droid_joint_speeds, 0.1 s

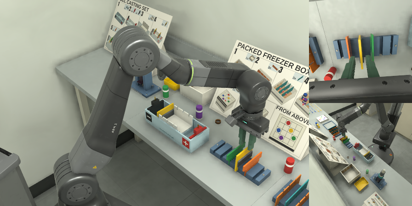R joints 38 38 72 0 70 -19, 454 -386 108, 0 0 -100, 31 95 0, 24. Torso joints 349. Camera -369 -595 906, 66 45 -60, 52 -85 -6

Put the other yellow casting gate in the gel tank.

[0.01, 0.11, 0.13, 0.01, -0.22, -0.10, 0.78, -0.001]
